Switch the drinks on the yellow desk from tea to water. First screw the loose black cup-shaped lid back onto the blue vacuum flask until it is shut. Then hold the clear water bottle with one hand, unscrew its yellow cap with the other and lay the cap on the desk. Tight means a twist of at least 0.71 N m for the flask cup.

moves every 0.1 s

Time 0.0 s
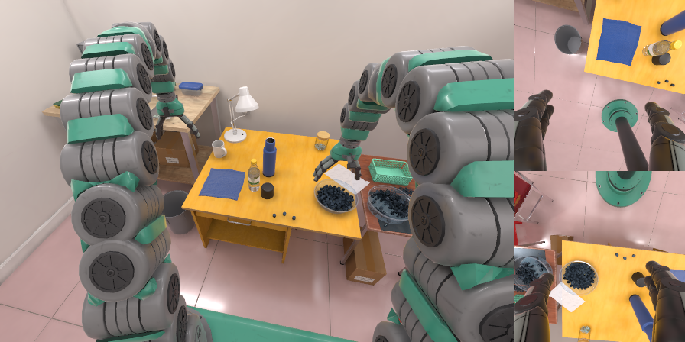C544 R571635379500600500400500503126t500425646i512574647m488574647e562530327 L422618419500600500600500497126t500575645i512426647m488426647e433532359

Lt500499500i500501500m500501500
R498504507499505505500t500506500i500494500m500494500 L507503502500503500500t500494500i500506500m500506500
R496511519498512512500t500512500i500489500m500489500 L519507504500508500500t500488500i500512500m500512500
R496516528498517517500t500511500i500489500m500489500 L531512507500513500500t500489500i500511500m500511500
R496517530497518519500t500509499i500490499m500490499 L538514509500516500500t500491500i500511500m500511500
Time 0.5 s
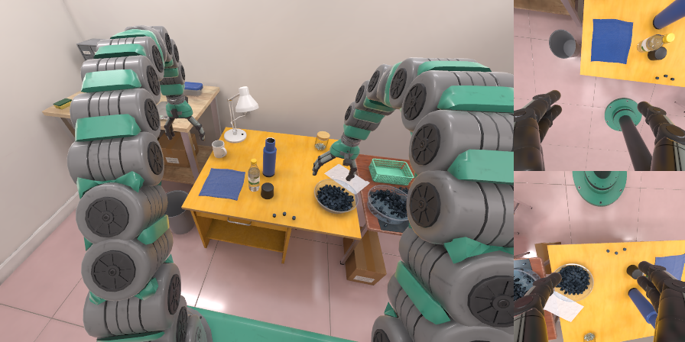C544 R569640387483599499403483520108t500437646i512562647m488562647e571535334 L431622421500600500599500484107t500563646i512438647m488438647e437534360

R495517529497519519500t500507500i500490500m500490500 L542516509500518500500t500493500i500509500m500509500
R495518530498519519500t500506500i500496500m500496500 L546518509500520500500t500495500i500504500m500504500
R494518529498519519500t500503500 L547518509500521500500t500496500i500499500m500499500
R494519530498519519500t500504501i500492500m500492500 L549518510500521500500t500496501i500507500m500507500
R494517530498519519500t500498500i500498500m500498500 L549518510500521499500t500502500i500502500m500502500
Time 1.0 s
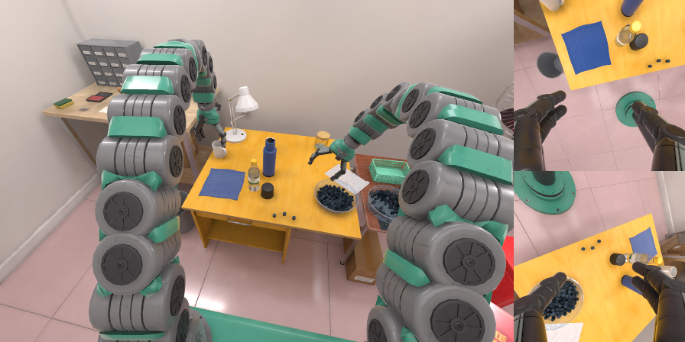C544 R565649403452587504426457551091t500444646i512552647m488552647e589551346 L455631426499600500587501450092t500556646i512447647m488447647e452539366

R494519528497519520500t500501500 L549519511500521499500t500499500i500500499m500500499
R494517528498519520500t500513500i500492500m500492500 L549519511500521499500t500487499i500509500m500509500
R494518529498519519500t500502500i500501500m500501500 L549519511501521500500t500498499i500500499m500500499
R493518528498519519500t500505500i500497500m500497500 L549518511501521500500t500495500i500505501m500505501
R492519528498519519500t500495499i500504500m500504500 L550519511500522500500t500505500i500496500m500496500
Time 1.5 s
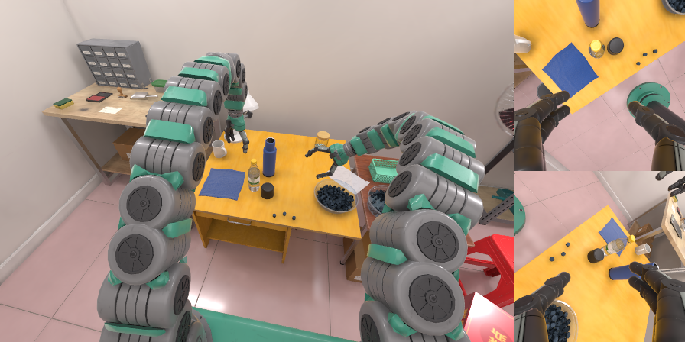C544 R562658418429567520465441573083t500450646i512550647m488550647e601572352 L481640432499600500562500421083t500550646i512450647m488450647e469549372

R493519529497520519500 L548521510500522499500
R493517529498520519500 L546520510500521499500
R492518528498520519500 L543522509500521499500
R492518528498519519500 L539528508500520500500i500499500m500499500
R491517529498519519500 L534531507501519500500
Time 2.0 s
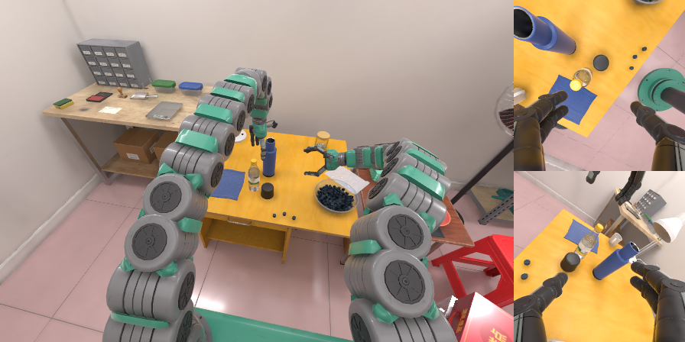C544 R558666433421544543511441580090t500446645i512553647m488553647e602593355 L503652437499600500528500404090t500554646i512447647m488447647e484563379

R491519528497519520500 L530537506501518499500
R491517527497519520500 L523542505500515499500
R492518526497520519500 L514547504500512499500
R491516525498520519500 L508552502501511500500
R491515523498520519500 L503553500501510500500
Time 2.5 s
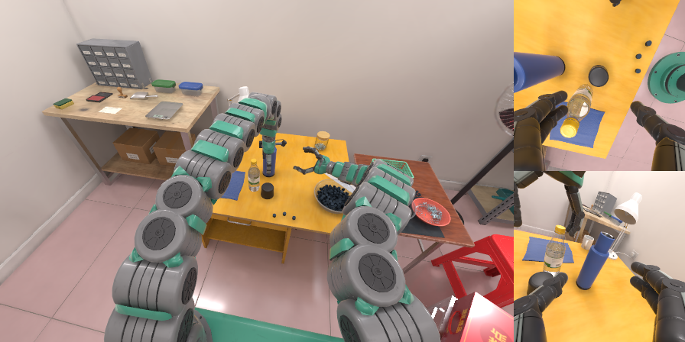C544 R554674447429520567555457571090t500446645i512553647m488553647e594614357 L512677439499600500504500400090t500554646i512447647m488447647e490581384

R492516523497520519500 L502551500501509500500
R490517525497519519500 L500551500500509499500
R490518527497519519500 L500547501501509499500
R489521528497520518500 L499541500501507500500
R488520527497520518500 L500536499501506500500
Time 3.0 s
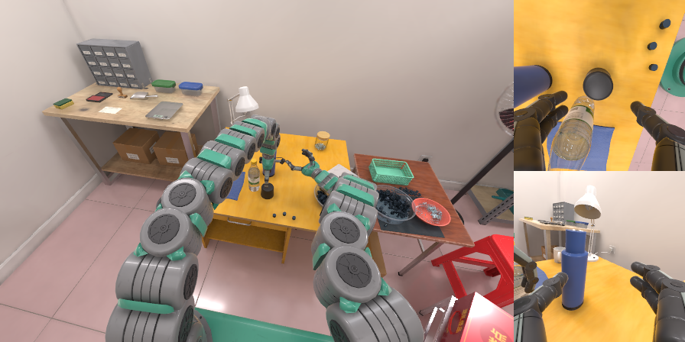C545 R548688463451505587586484549090t500446645i512553647m488553647e575635362 L510705441499600500489499401090t500554646i512447647m488447647e489603390

R488517523497519519500 L500531500500505500500
R492513514498515514500 L500519501500504500500
R494505507499508507500 L501508500
R498500502
L500500499
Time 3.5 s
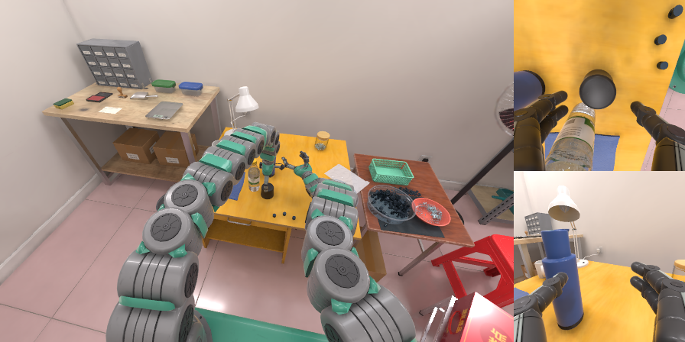C544 R548688466466500594594500534090t500446645i512553647m488553647e563638362 L512708439500600500484500401090t500554646i512447647m488447647e491606389

Lt500499500
L500507500t500495500i500505500m500505500
L502519500
L502527500i500505500m500505500
L502528500i500505500m500505500
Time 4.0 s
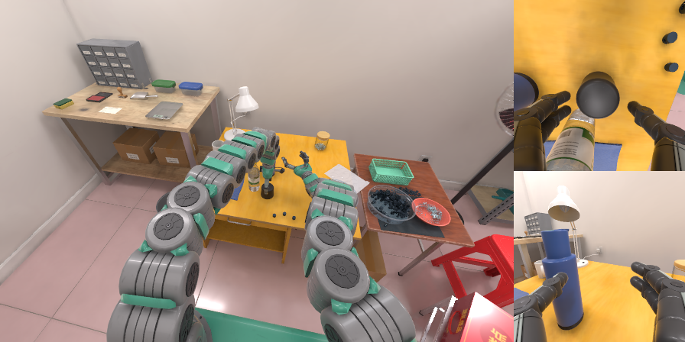C544 R548688466466500594594500534090t500446645i512553647m488553647e563638362 L513715439500600499485499401080t500549646i512452647m488452647e491611390

L501522500i500505500m500505500
L501517500t500498500i500505500m500505500
L500511499t500497500i500505500m500505500
Lt500496500i500505500m500505500
L500501500i500505500m500505500
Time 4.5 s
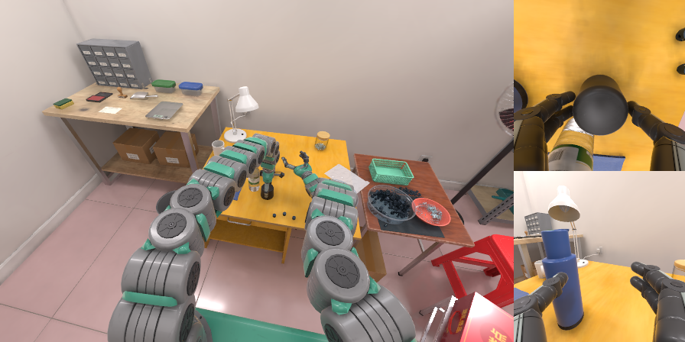C544 R548688466466500594594500534090t500446645i512553647m488553647e563638362 L513722439500600500485499401070t500546646i512459647m488459647e492618390

Lt500497500i500505500m500505500
Lt500501500i500500499m500505500
Lt500494499i500505499
Lt500480497i500514498m500514498
Lt500467493i500523496m500522495
Lt500466492i500526495m500525494
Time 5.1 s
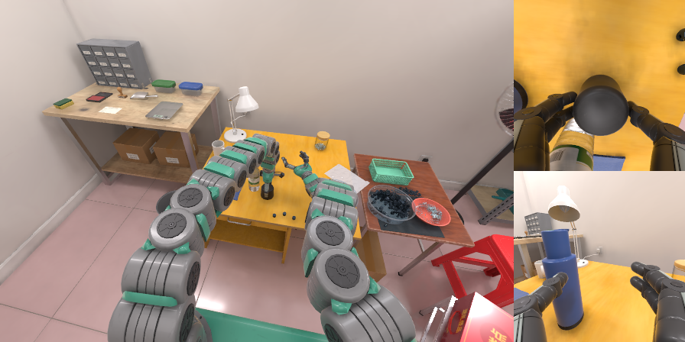C544 R548688466466500594594500534090t500446645i512553647m488553647e563638362 L513722439500600500485500401065t500543645i512461646m488462647e492618390

L500491500t500465491i500528494m500528493
L500477500
L500462500i500528494
L500452500
L500445501500494500500
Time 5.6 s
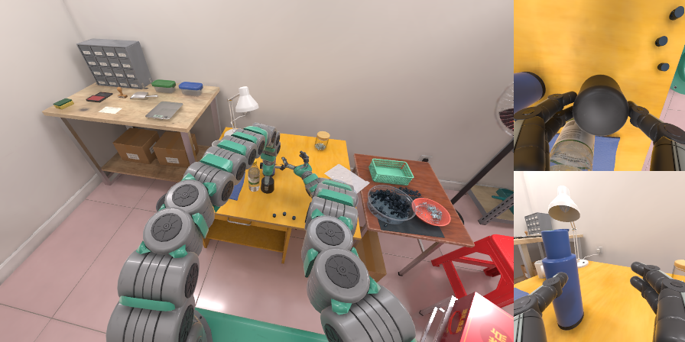C544 R548688466466500594594500534090t500446645i512553647m488553647e563638362 L513708439500600500485500401064t500543645i512461646m488462646e492606389

L500443501500485500500
R493501500 L500441501500472500500
R483503499 L500442500499460500500
R472504498 L501441501499453500500
R466505498 L501443500499451500500
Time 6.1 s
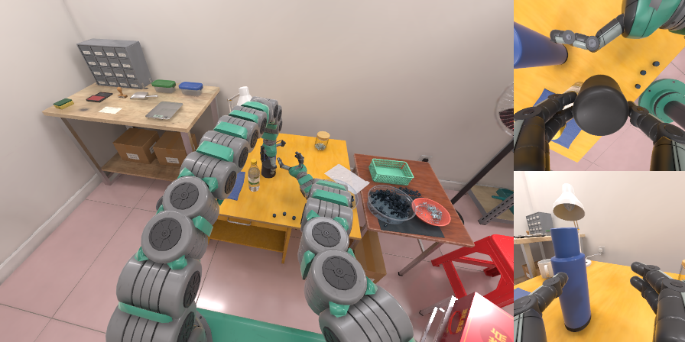C544 R540689466466500594594500534090t500446645i512553647m488553647e558639362 L513676439500600500545500411064t500543645i512461646m488462646e492583384

R463506498 L502446500500452500500
R463507498 L503448499500452501500
R467506498 L503456500499451501500
R473505499 L502465500499451500500
R482503499 L501478500500451500500
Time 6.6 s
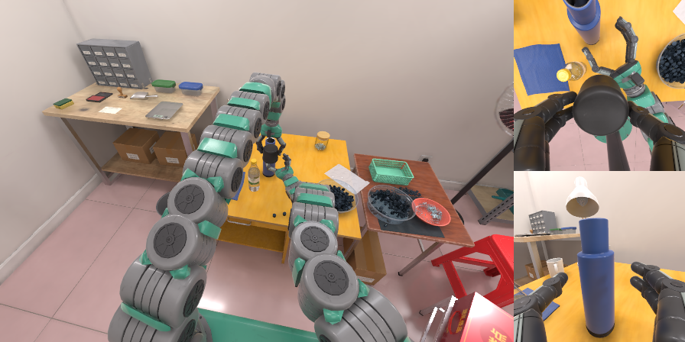C544 R525691465466500594594500534090t500446645i512553647m488553647e544641362 L514654438500600500595500468064t500543645i512461646m488462646e494569380

R492502499 L501490500500452500500
L500498500499452500500
L499500500499452500500
L500500500500452501500
L501501500500452501500e503502499
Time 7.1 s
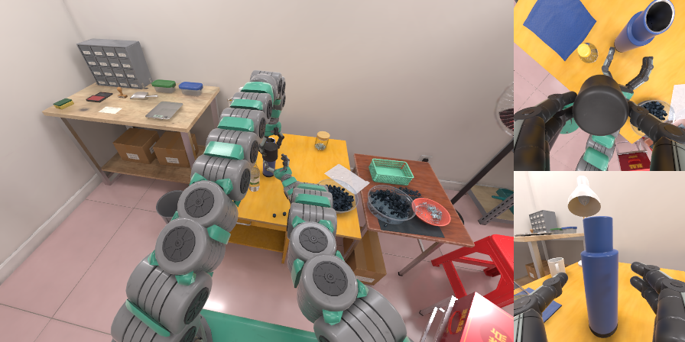C544 R523692465466500594594500534090t500446645i512553647m488553647e543641362 L515651438500600500581500558064t500543645i512461646m488462646e496569379

L501501500500457501500
L499501501500466500500
R500500500 L501500500500480500500
L499500500500491500500
hold
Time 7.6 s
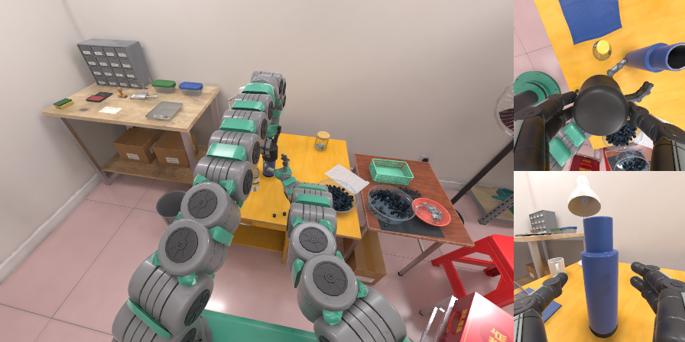C544 R523692465466500594594500534090t500446645i512553647m488553647e543641362 L514652438500600500550500587064t500543645i512461646m488462646e497570379

hold
R500500502t500502500
R496500513t500508500i500496500m500496500
R493500524t500507500
R491500528t500504500
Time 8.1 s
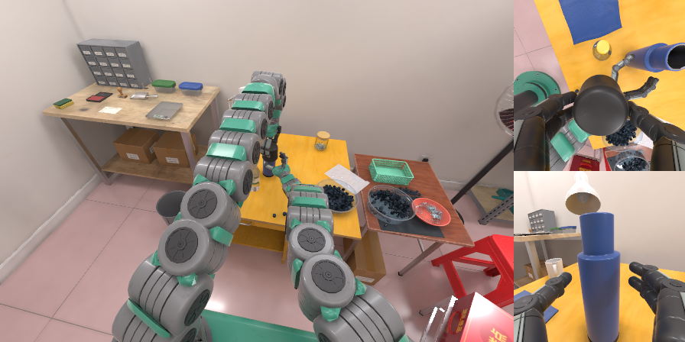C544 R521692470466501594594500534081t500452645i512550647m488550647e541644363 L515652438500600500550500587064t500543645i512461646m488462646e497570379

R491499526i500496500m500496500
R494498521i500496500m500496500
R494499515t500501500i500496500m500496500
R498498509t500502500i500496500m500496500
Rt500503500i500496500m500496500
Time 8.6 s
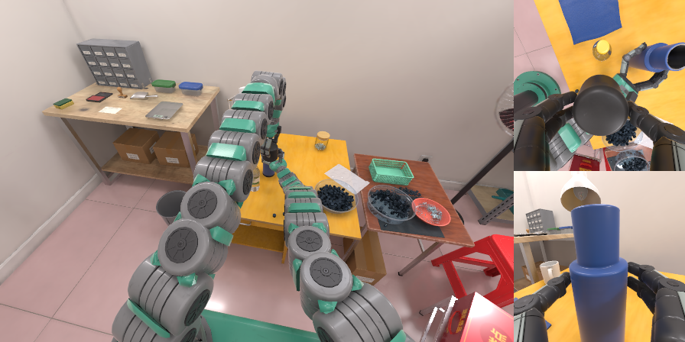C544 R518692480466500594594500534074t500453645i512544647m488544647e538650367 L515652438500600500550500587064t500543645i512461646m488462646e497570379

Rt500503500i500495500m500495500
Rt500503500i500495500m500495500
Rt500505500i500495500m500495500
Rt500506500
Rt500519498i500487498m500486498
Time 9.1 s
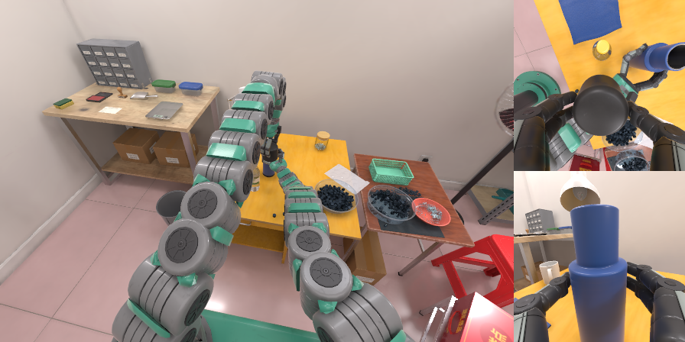C544 R518692480466500594594500534068t500456646i512541647m488541647e538650367 L515652438500600500550500587064t500543645i512461646m488462646e497570379

Rt500531493i500477495m500477495
Rt500534491i500474494m500474494
R500495495t500535490i500472494m500472494
R502491488
R504490479
